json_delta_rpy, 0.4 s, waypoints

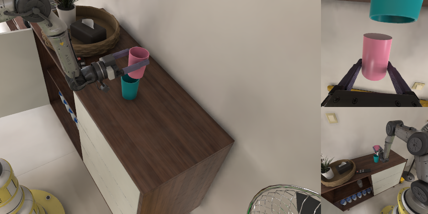R 593 -48 495, 99 -8 15, 8 100 0, 70. Camera 132 -703 1089, 47 51 -72, 81 -57 13

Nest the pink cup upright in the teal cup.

{"arm": {"position": {"x": -17.7, "y": 20.2, "z": -13.9}, "rotation": {"roll": -0.6, "pitch": -5.1, "yaw": 2.0}, "grip": 0.80}}
